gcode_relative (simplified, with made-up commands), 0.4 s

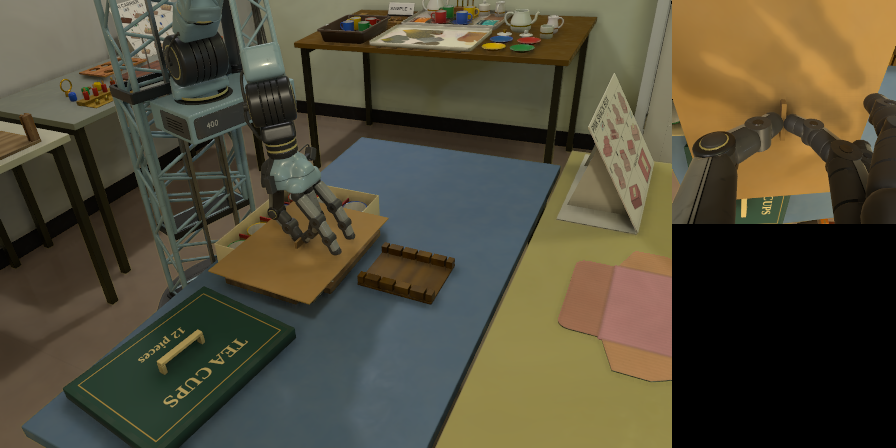R 650 -174 141, 11 2 -99, 96 26 11, 0, tips 0 -13 175, 30 95 176, 0 9 177, -30 98 175. Base. Camera 1446 -778 767, -64 56 -52, 69 72 -8

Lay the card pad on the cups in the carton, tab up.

G91 G1 X-71.9 Y57.9 Z-0.4 A0.1 B0.0 C0.9 S0.0
